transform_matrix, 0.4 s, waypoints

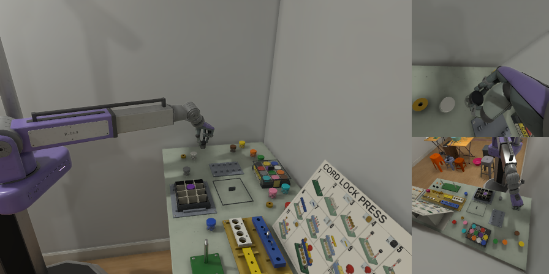R 650 531 909, 0 0 -100, 50 87 0, 28, tips 15 22 122, 24 65 123, 6 65 122, -8 29 71, -16 31 61. Base. Camera 823 -731 1539, -11 90 -43, 99 13 1
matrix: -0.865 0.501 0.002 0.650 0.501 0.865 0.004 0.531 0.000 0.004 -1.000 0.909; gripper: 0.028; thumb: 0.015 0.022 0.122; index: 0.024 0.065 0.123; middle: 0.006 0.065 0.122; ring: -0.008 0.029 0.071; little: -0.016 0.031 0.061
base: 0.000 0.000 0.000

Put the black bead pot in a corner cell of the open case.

matrix: -0.950 0.314 0.000 0.630 0.314 0.950 -0.001 0.430 0.000 -0.001 -1.000 0.912; gripper: 0.013; thumb: 0.017 0.043 0.116; index: 0.022 0.053 0.120; middle: 0.005 0.056 0.119; ring: -0.008 0.028 0.066; little: -0.016 0.031 0.058
